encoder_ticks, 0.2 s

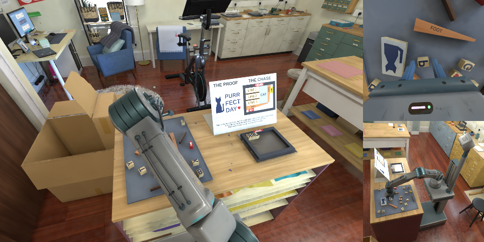R joints -30 53 -36 88 36 52 53, 633 72 38, -1 -1 -100, -95 -33 1, 44. Torso joints 561. Base. Camera 4 127 719, 72 -21 -67, -29 -96 0
1704,2651,1639,3044,2459,2642,2653,44,561,0,0,2048

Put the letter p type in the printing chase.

1708,2652,1644,3046,2465,2636,2647,4,561,0,0,2048
